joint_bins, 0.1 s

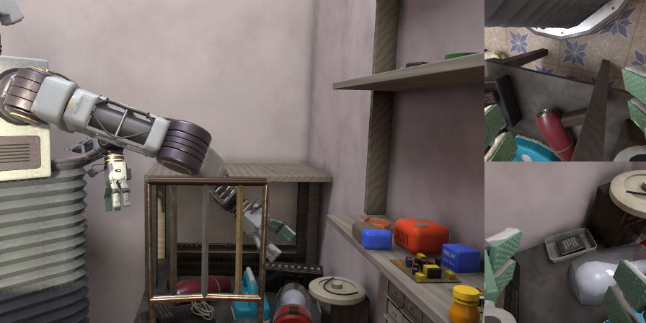R joints 65 51 -94 82 24 -82 -45, 656 -500 607, 34 -72 -61, -94 -22 -26, 94. L joints 36 22 -59 119 57 -99 59, 362 -56 688, -11 -29 -95, 28 91 -31, 112. Torso joints 159. Camera -339 -1264 1016, 72 68 -12, 69 -72 2

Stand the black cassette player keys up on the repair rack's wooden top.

127 128 129 128 128 128 128 214 128 128 128 128 128 128 128 255 127
